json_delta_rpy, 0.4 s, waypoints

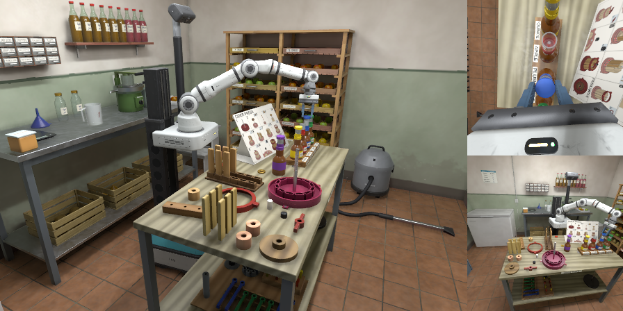R 717 238 233, 1 -27 -96, -100 -6 0, 40. Base. Camera 902 -1566 647, -32 88 -35, 94 34 0

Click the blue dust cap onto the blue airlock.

{"arm": {"position": {"x": 0.3, "y": -5.5, "z": -18.5}, "rotation": {"roll": -0.1, "pitch": 0.0, "yaw": 0.0}, "grip": 0.29}}
